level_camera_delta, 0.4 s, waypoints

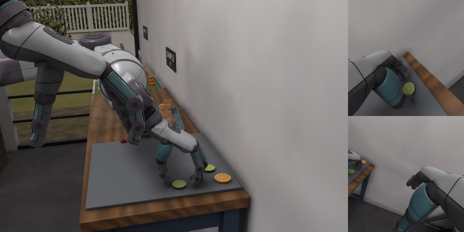R -139 184 466, 1 100 0, 100 -1 9, 119, tips 21 -14 152, 30 130 154, 6 130 155. L 2 461 807, 0 100 0, -100 0 -2, 52, tips 21 -22 153, 34 -94 154, 9 -94 155. Camera 496, -1 33 94, 100 3 0

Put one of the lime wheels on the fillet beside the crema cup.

R500500500t500500500i500500500 L500506500500500500501t500500500i500500500m500500500
